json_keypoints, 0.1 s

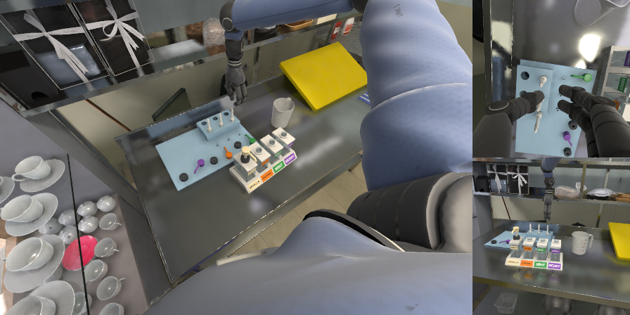R 863 -349 224, 0 0 -100, -97 -25 0, 25, tips 0 -25 177, 15 23 178, -15 23 178. Head -24 53. Camera 126 -36 801, 54 -24 -81, -40 -92 0
{"arm": {"points": [863.7, -349.0, 343.5, 885.0, -342.9, 223.5, 841.2, -354.2, 223.6], "thumb": [0.0, -24.8, 176.9], "index": [15.2, 22.9, 178.0], "middle": [-15.2, 23.1, 177.7]}, "head": [-0.411, 0.929]}

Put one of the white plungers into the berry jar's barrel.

{"arm": {"points": [886.0, -349.4, 321.5, 908.6, -343.8, 201.6, 865.0, -355.0, 201.4], "thumb": [0.0, -25.5, 177.0], "index": [15.2, 22.5, 178.0], "middle": [-15.2, 23.2, 177.7]}, "head": [-0.410, 0.928]}
